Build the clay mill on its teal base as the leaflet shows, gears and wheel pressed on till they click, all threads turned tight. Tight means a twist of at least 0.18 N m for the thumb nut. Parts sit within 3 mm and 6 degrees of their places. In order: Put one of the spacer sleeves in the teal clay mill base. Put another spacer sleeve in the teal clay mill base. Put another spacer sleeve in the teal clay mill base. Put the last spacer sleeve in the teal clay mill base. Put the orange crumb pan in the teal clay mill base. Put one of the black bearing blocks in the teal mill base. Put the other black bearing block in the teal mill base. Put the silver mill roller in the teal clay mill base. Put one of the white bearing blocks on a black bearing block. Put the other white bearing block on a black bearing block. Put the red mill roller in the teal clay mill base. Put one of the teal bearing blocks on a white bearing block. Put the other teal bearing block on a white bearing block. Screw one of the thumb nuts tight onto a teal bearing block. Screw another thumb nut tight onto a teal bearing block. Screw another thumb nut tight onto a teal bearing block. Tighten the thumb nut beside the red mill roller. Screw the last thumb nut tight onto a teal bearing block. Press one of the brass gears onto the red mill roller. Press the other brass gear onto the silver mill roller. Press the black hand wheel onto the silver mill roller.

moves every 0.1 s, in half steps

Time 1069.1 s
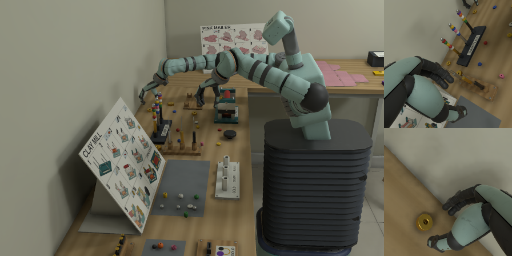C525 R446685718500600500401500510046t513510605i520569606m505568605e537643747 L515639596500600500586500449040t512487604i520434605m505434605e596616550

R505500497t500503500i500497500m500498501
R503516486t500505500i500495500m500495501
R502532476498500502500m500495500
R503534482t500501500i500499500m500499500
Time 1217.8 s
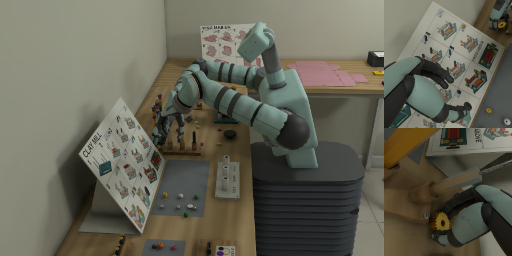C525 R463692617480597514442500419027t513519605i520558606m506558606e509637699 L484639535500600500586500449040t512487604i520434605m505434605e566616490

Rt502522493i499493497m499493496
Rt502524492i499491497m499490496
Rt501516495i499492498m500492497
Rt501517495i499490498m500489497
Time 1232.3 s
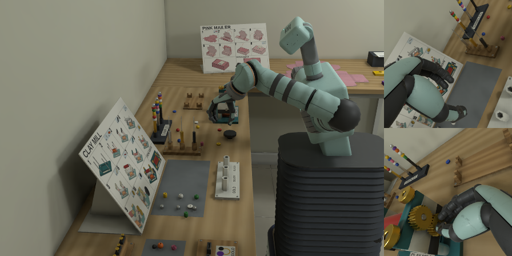C525 R541680724498520402409541510010t512529604i519548604m505554606e632689762 L524639558500600499586500449040t512487604i520434605m505434605e606616511

R504498511t501463498i503542498m500516500
R503492527504500501500t500481498i500533496m500518500
R504466535510498502500t499490500i498509499m500518500
R501436527518496503500t500499501i498496502e480446529
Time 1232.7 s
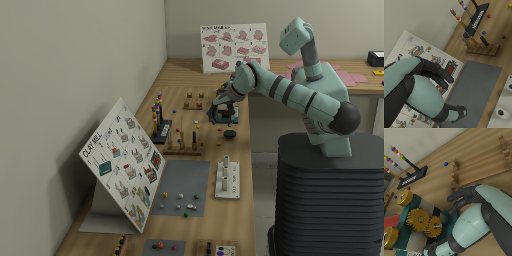C525 R541677728499524403409540511073t513496604i521589603m505575606e632686764 L524639556500600500586500449040t512487604i520434605m505434605e605617511

R498416498526494505500t500501501i499493503e469434533
R494410466528494505500i500495501
R488414445526494505500
R488420435526494505500i500499500
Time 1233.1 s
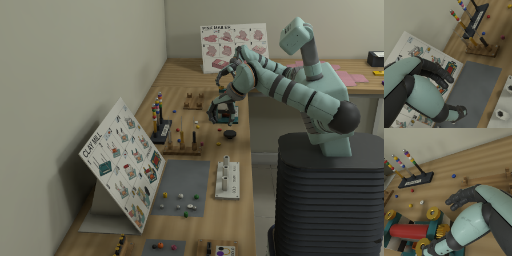C525 R540659723502543410407534514072t513497605i520582605m505581605e625669771 L524639557500600500586500449040t512487604i520434605m505434605e605617511

R487428426526494505500
R486434422526494505500e450392507
R487448426524496504500e458394498
R490460433520496504500e465396489
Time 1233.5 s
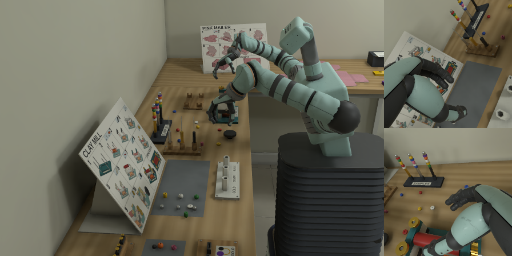C525 R536647707505560420406529516072t513497605i520582605m505581605e615645773 L524639557500600500586500449040t512487604i520434605m505434605e606616511

R491466439518496503500e458424486
R492470448513498505500
R492478456511498504500
R497490475
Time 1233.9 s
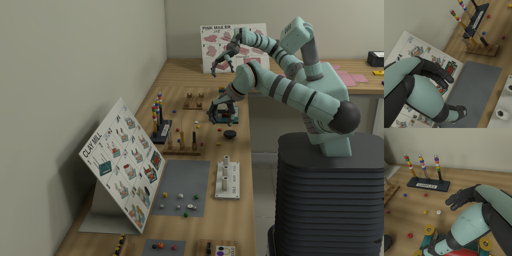C525 R534641695505569428405525517072t513497605i520582605m505581605e605635770 L524639557500600500586500449040t512487604i520434605m505434605e605616511

hold
R504496501
R504496501
B498500500
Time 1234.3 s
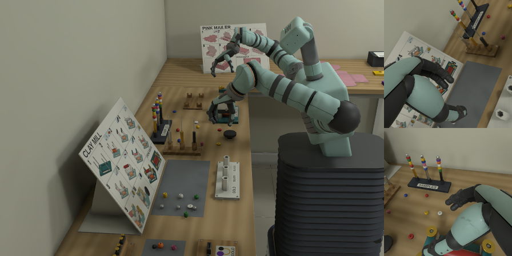C525 R534641694505570428405524517072t513497605i520582605m505581605e604635770 L524639557500600500586500449040t512487604i520434605m505434605e606616511

B488500500
B474500500
B465499500
B468499500
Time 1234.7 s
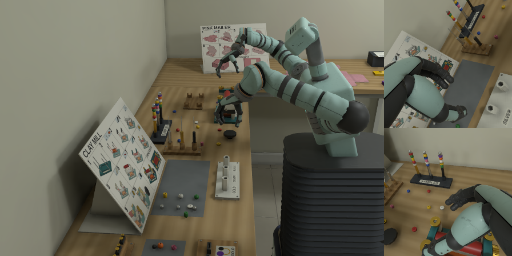C525 R543641693505570428405525517072t513497605i520582605m505582605e614634769 L533639556500600500586500449040t512487604i520434605m505434605e616616510

B482500500
hold
hold
hold
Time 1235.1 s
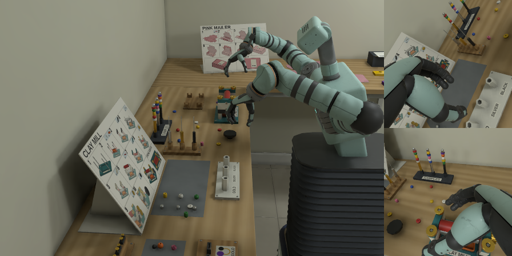C525 R547641693505570428405525517072t513497605i520582605m505582605e617635768 L538639556500600500586500449040t512487604i520434605m505434605e619617510

hold
hold
hold
hold
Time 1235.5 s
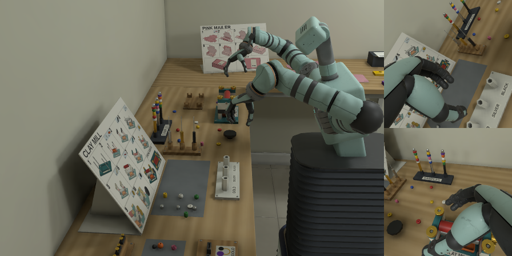C525 R549640693504570428404524517072t513497605i520582605m505582605e618635769 L539638555499600500586500449040t512487604i520434605m505434605e620616510

hold
hold
R502488476508498501500
R504478448518496503500
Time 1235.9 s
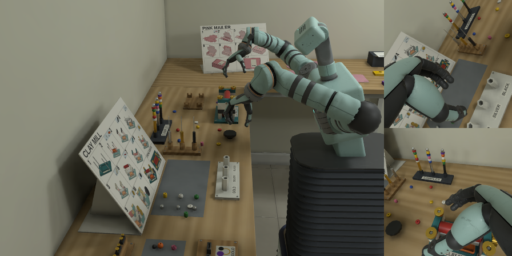C525 R547640691505571430404524517072t513497605i520582605m505582605e615635768 L538639556500600500586500449040t512487604i520434605m505434605e620616510

R495478420524496504500
R484486401526496505500
R479494394527494507500
R481504395529494507500
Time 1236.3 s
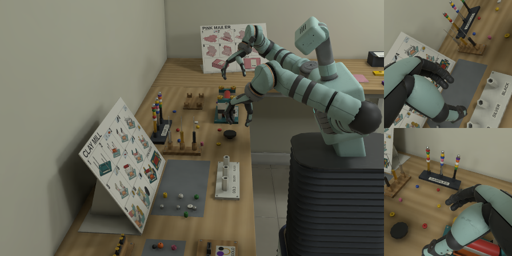C525 R544639672505584445403517518072t513497605i520582605m505582605e590630755 L538639555500600499586500449040t512487604i520434605m505434605e619616510

R484520399528494505500e406476403
R487534404528494505500e419486401
R487554416528494505500e434498408
R489572431528494505500e446512417
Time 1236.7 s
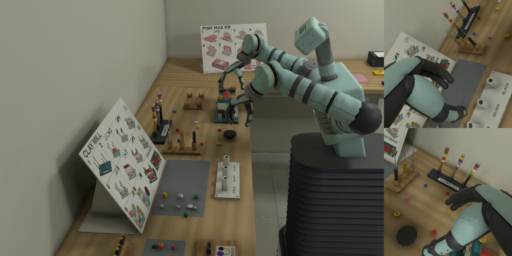C525 R540647652504594466402510516072t513497605i520582605m505582605e573625734 L538639555500600500586500449040t512487604i520434605m505434605e620616510

R493586448528492505500
R497592463526492505500
R499598475526494505500
R501596486526494505500e477546459
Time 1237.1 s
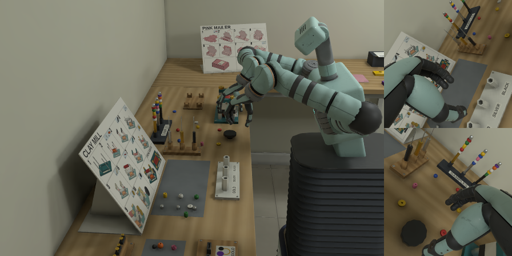C525 R539668643502599487401504513072t513497605i520582605m505582605e565631720 L538639555500600500586500449040t512487604i520434605m505434605e620616510

R501580494524496504500e482544466
R503560496518496503500
R504532499
hold
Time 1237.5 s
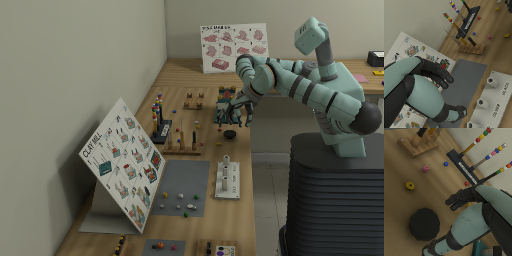C525 R538682642500600500400500510072t513497605i520582605m505582605e562637715 L538639555500600500586500449040t512487604i520434605m505434605e620616510

hold
R502496502
R500500500t500501500i500497500m500497500
R500518492t500504500i500495500m500496500
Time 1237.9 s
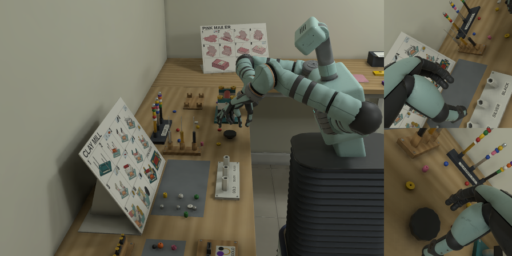C525 R538682642500600500400500510071t513497605i520581605m505581605e562638715 L538639555500600500586500449040t512487604i520434605m505434605e620616510

R501534484i500496500m500496500
R502534488t500501500i500499500m500499500
R501522496t500511501i500494501m500494500
R502510500t500502500i500498500m500498500
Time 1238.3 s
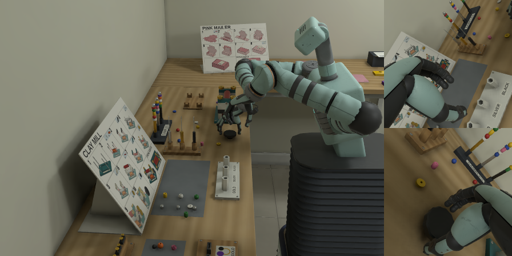C525 R538689639500600500400500510062t513502605i520576605m505577605e561642712 L538639555500600500586500449040t512487604i520434605m505434605e620616510

Rt500512500i500493500m500494499
Rt500496499i500503500m500503500
Ri500504500m500503500
Rt500493499
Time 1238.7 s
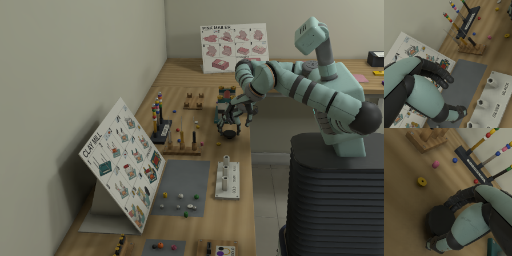C525 R538690639500600500400500510058t513505605i520576606m505576605e561643712 L538639555500600500586500449040t512487604i520434605m505434605e620616510

R502498502t500501500i500498500m500496500
Rt500508500i500492500m500490500
Rt500512500i500489500m500488500
Ri500490500m500495500
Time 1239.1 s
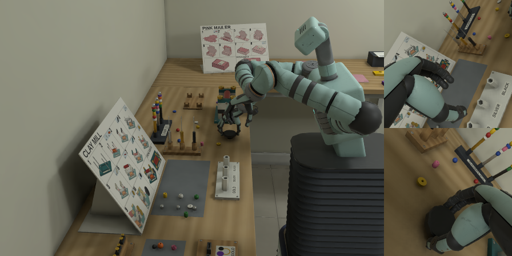C525 R538690639500600500400500510050t513508605i520570606m505569605e561643712 L538639555500600500586500449040t512487604i520434605m505434605e620616510

Rt500504500i500500499
Rt501516498i499496499m500493498
Rt502528495i499490499m500488497
Rt502530494i499487499m500486496
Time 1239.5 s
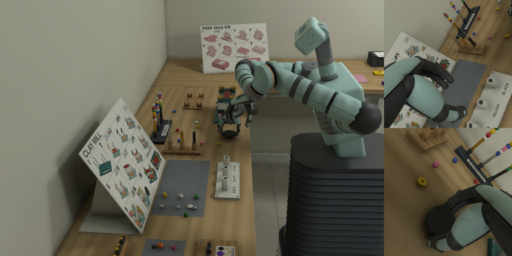C525 R538690639500600500400500510048t513509605i520570605m505569605e561643712 L538639555500600500586500449040t512487604i520434605m505434605e620616510

Rt502531492i499484498m500482495
hold
hold
Ri498484498
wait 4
R504496503
hold
hold
hold
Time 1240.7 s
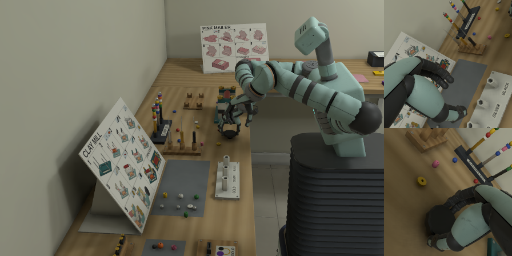C525 R538690639500600500400500510047t514510604i520569605m505569605e561643712 L538639555500600500586500449040t512487604i520434605m505434605e620616510

R502482502
R502464502498502500500
R503438505488504500500
R504414511476504498500
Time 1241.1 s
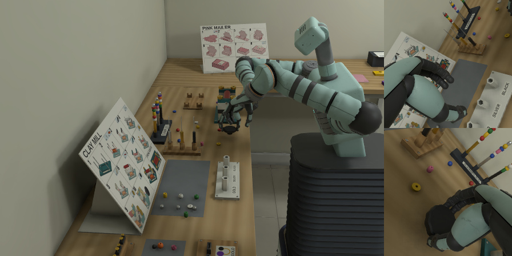C525 R538682640500600496401501511047t514510604i520569605m505569605e562638714 L538639555500600500586500449040t512487604i520434605m505434605e620616510

R504402523470506496500e519476552
R504398533468508496500e523482559
R504402545466506496500e532484569
R504410556466506496500e539490576
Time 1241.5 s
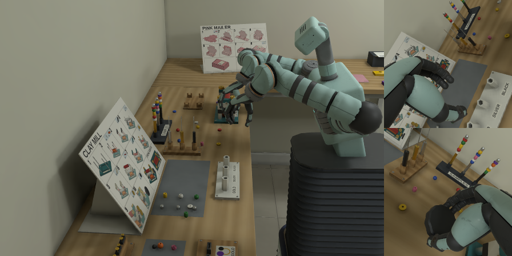C525 R538661645502596472401507515047t514510604i520569605m505569605e568632728 L538639555500600500586500449040t512487604i520434605m505434605e620616510

R505420570468508496500
R507430583468508496500
R507446595466506496500
R507462603468506496500
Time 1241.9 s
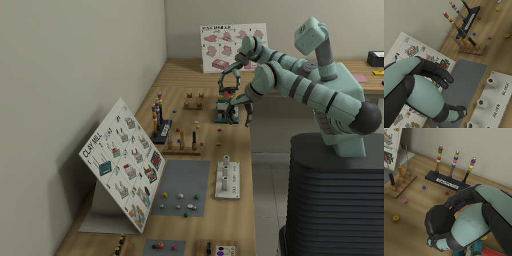C525 R539646662503586449403514518047t514510604i520569605m505569605e581633747 L538639555500600500586500449040t512487604i520434605m505434605e620616510

R506476607468508496500e592540584
R506488607468508496500
R506502607468506496500
R508512607468506496500
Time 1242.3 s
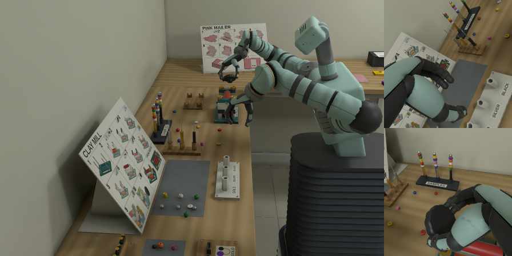C525 R541643685501570429404521518047t514510604i520569605m505569605e604640765 L538639556500600500586500449040t512487604i520434605m505434605e620616510

R508520607466508496500e618524543
R507528603466506496500e598540529
R506538601468506496500e570566515
R506544599468506496500e552590506
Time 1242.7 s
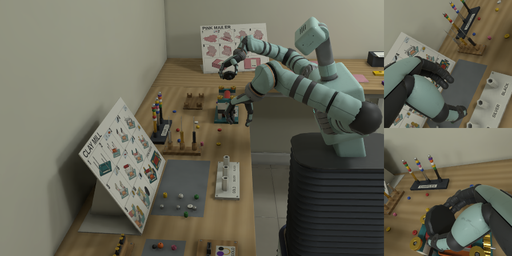C525 R542648707499550414405527517047t514510604i520569605m505569605e627649771 L538639556500600500586500449040t512487604i520434605m505434605e620616510

R508554597466508496500e545600498
R509562593467508494500e537602489
R506568587467506494500e528592483
R505572580466506496500t501531493e522580478
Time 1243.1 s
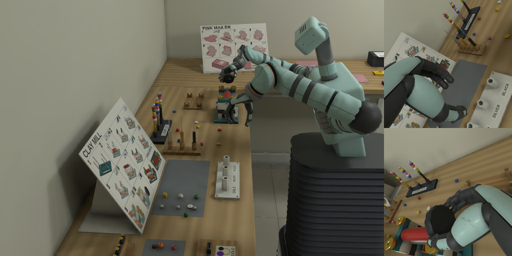C525 R543660727495527404407534515047t514510604i520569605m505569605e636669770 L538639556500600500586500449040t512487604i520434605m505434605e620616510

R507584571468506496500e517580473
R505584558469506494500
R503572529472506495500
R500552500480504496500
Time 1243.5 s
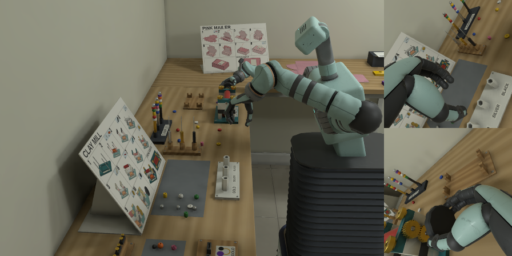C525 R543676740491504401409539510047t513510605i520569605m505569605e639684764 L538639556500600500586500449040t512487604i520434605m505434605e620616510

R500528492490502498500
hold
hold
hold
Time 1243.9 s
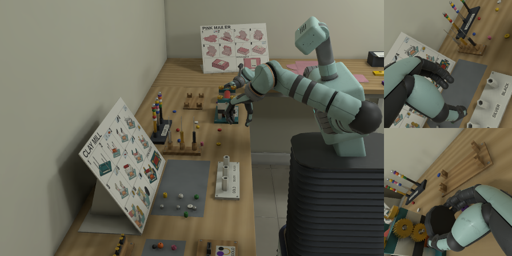C525 R543680739490500401409541509047t513509605i520569605m505568605e640687762 L538639556500600500586500449040t512487604i520434605m505434605e620616510

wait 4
R502498498
hold
R502496498
hold
R500496498
R501498496500498500500
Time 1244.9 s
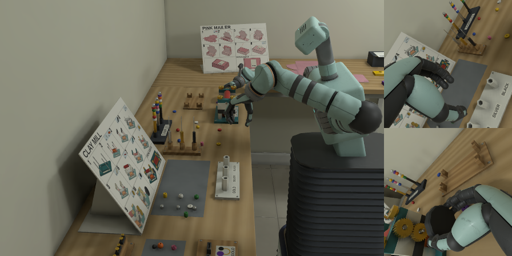C525 R543680738490500401409541509047t513509605i520569605m505568605e640687762 L538639556500600500586500449040t512487604i520434605m505434605e619616510

R500498492500496500500
R500498490
R500496488
R502496488
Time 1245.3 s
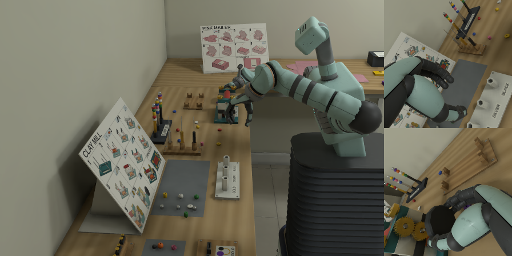C525 R543681736491500400409541508047t513509605i520569605m505568605e639688762 L538639556500600500586500449040t512487604i520434605m505434605e619616510

R502496488
R500496488
R500496488
R500498488
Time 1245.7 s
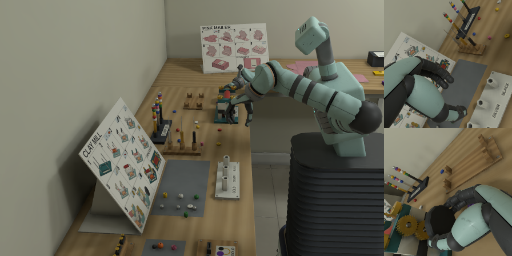C525 R542680734491500400409541508047t513509605i520569605m505568605e639688762 L538639556500600500586500449040t512487604i520434605m505434605e620616510

R502498488
R502496488t503531492
R500496488
R500496488
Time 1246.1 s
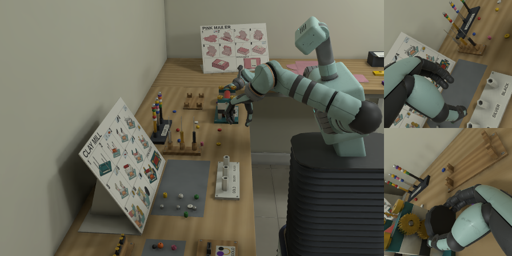C525 R542680731491500400409541508047t513510605i520569605m505568605e639689761 L538639556500600500586500449040t512487604i520434605m505434605e620616510

R500496488
R502498488
R502498490
R500496490
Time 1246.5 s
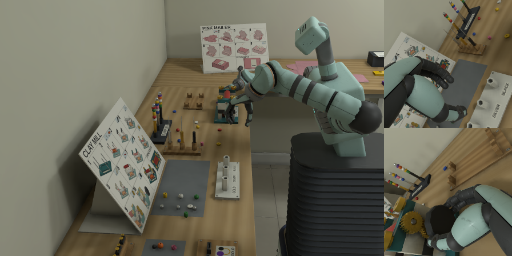C525 R542681729491500400409541508046t513510604i520569605m505569605e639689761 L538639556500600500586500449040t512487604i520434605m505434605e619616510

R500496488
R502496488
R501496492
hold
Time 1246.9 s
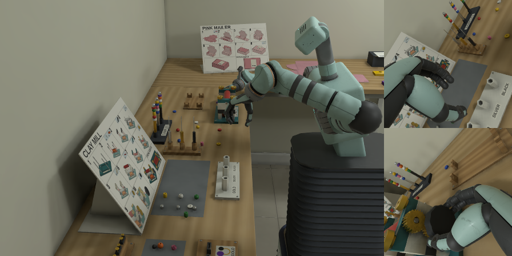C525 R542680727491500400409541508046t513510604i520569605m505569605e639689761 L538639556500600500586500449040t512487604i520434605m505434605e619616510

hold
Rt502527494i498487498m500485496
R502496500t501511499i499494500m500494499
R502496502t500499500i500501500m500501500
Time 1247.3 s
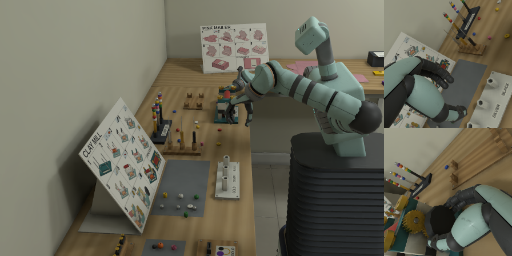C525 R542680727491500400409541508048t513509604i520569605m505569605e639689761 L538639556500600500586500449040t512487604i520434605m505434605e620616510

R502496502t500499500
R502496502t500499500i500502500m500502500
R503496505t500499500i500502500m500502500
R505496517t500496500i500504500m500504500
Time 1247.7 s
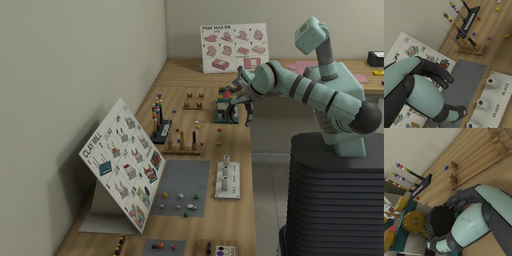C525 R542680728491500400409541508053t513506604i520572605m505572605e639689761 L538639556500600500586500449040t512487604i520434605m505434605e620616510

R505496525t500495500i500505500m500506500
R505498519t500497500i500503500m500504500
Ri500500499m500501500
Rt500501500i500499500m500499500
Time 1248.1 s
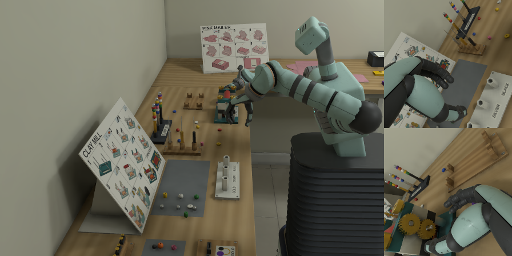C525 R542680732491500400409541508060t513503604i520575605m505576605e639688761 L538639556500600500586500449040t512487604i520434605m505434605e620616510

hold
hold
Rt500502500i500497500m500498500
Rt500508500i500492500m500492500
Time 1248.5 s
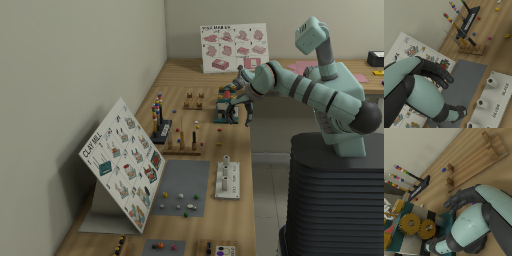C525 R542680732491500400409541508057t513504604i520573605m505574605e639688761 L538639556500600500586500449040t512487604i520434605m505434605e619616510

Rt500512500i500488500m500488500
Rt500512500i500488500m500488500
Rt500511500i500493500m500489500
Rt500503500i500494500m500495500
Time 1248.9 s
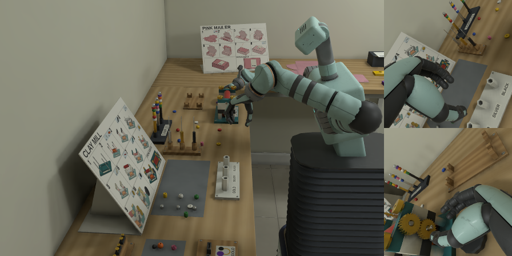C525 R542680732491500400409541508030t513518605i520561605m505560605e639688761 L538639556500600500586500449040t512487604i520434605m505434605e619616510

Rt500503500m500497500
Rm500498500
Rt500511497i499494498m500494498
Rt500501500i500499500m500499500
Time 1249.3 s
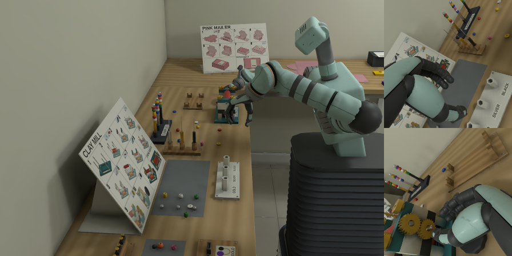C525 R542680732491500400409541508019t513524604i520555605m505555604e639688761 L538639556500600500586500449040t512487604i520434605m505434605e619616510

Rt499500500i500501500
R501496492t500497501
R501496486
R499496484
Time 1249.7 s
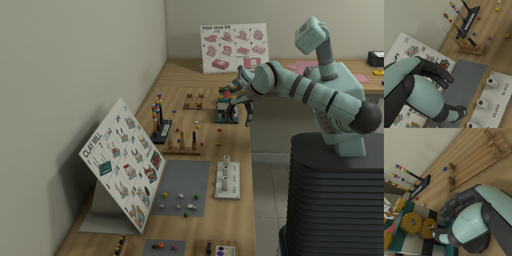C525 R542680730491500400409541508023t513521604i520557605m505557605e639689761 L538639556500600500586500449040t512487604i520434605m505434605e619616510

R499496486
R500498488
R502498488
R502496490
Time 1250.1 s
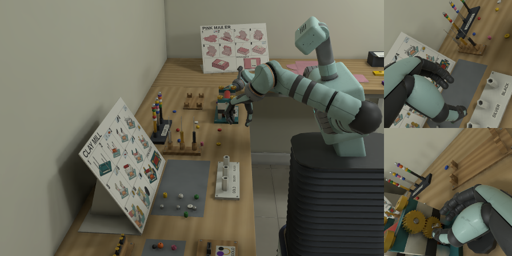C525 R542680727491500400409541508023t513521604i520557605m505557605e639689761 L538639556500600500586500449040t512487604i520434605m505434605e619616510

R501496492
hold
hold
hold
R501498496
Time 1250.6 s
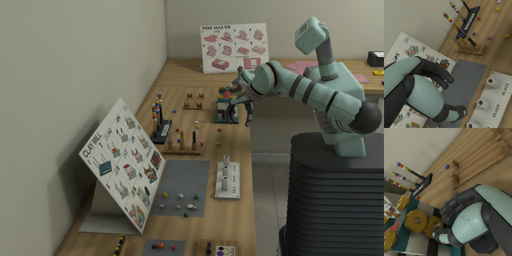C525 R541680726491500400409541508023t513521604i520557605m505557605e639689761 L538639556500600500586500449040t512487604i520434605m505434605e619616510

R501498492
hold
hold
hold
R503496496
